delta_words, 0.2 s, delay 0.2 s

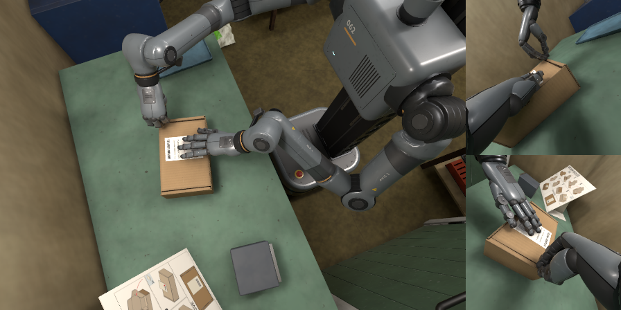R -221 760 355, -1 100 4, 2 4 -100, 0, tips 15 41 123, 24 51 124, 6 51 125, -13 51 121. L -66 816 270, -21 98 1, 98 21 -2, 31, tips 58 -103 74, 34 -145 94, 6 -157 96, -22 -147 94. Base. Camera 1657, -1 96 29, 100 1 0

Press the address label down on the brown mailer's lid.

R left 1 down 9 away 2 tipaway 1t500502500i500501501m500499500r500501500 L right 35 down 9 away 4 tipright 2 close 16i499504505m500508510r501504505 B500500500
